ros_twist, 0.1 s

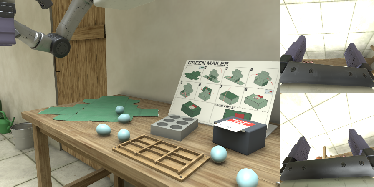R 494 -177 276, 0 0 -100, 0 100 0, 94. L 456 229 324, 0 0 -100, 0 100 0, 94. Base. Camera 476 794 291, -56 -81 -18, -83 56 0

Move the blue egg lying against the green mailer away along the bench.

right_twist: {linear: {x: 0.000, y: 0.000, z: 0.000}, angular: {x: 0.00, y: 0.00, z: 0.00}}
right_gripper: {position: 0.094}
left_twist: {linear: {x: 0.000, y: 0.000, z: 0.000}, angular: {x: 0.00, y: 0.00, z: 0.00}}
left_gripper: {position: 0.094}
cmd_vel: {linear: {x: 0.020, y: -0.129}, angular: {z: 0.65}}
